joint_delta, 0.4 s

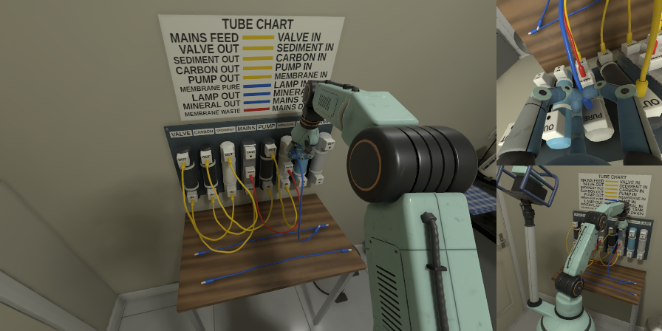R joints 8 30 60 5 73 -53, 617 -72 1155, 19 3 -98, 70 69 16, 0, tips 0 -1 133, 11 7 134, -9 0 132. Torso joints 281. Base. Head -8 36. Camera 54 197 1547, 80 -11 -59, -14 -99 0

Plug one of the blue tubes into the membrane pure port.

R495558405494536509536t500528468i467479453m531486456 B500500500 E500500
